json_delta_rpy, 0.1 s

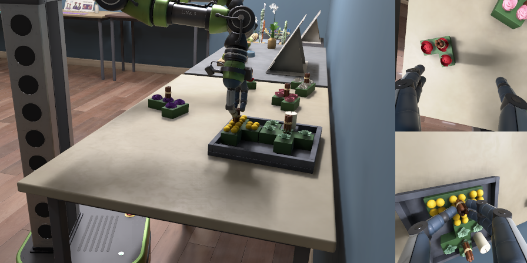R 524 -317 93, 14 24 -96, 40 87 28, 16, tips 0 -16 143, 12 16 145, -12 18 146. L 589 223 144, 9 -1 -100, -12 -99 0, 126, tips 0 75 145, 12 -74 147, -12 -74 147. Base. Camera 372 -1380 435, 4 93 -36, 100 -3 3

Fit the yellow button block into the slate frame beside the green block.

{"right": {"position": {"x": -0.1, "y": 0.1, "z": 12.0}, "grip": 0.39, "thumb": {"thumb_x": 0.0, "thumb_y": -4.9, "thumb_z": 1.0}, "index": {"index_x": 0.0, "index_y": 5.3, "index_z": 0.5}, "middle": {"middle_x": 0.0, "middle_y": 4.2, "middle_z": 0.5}}}
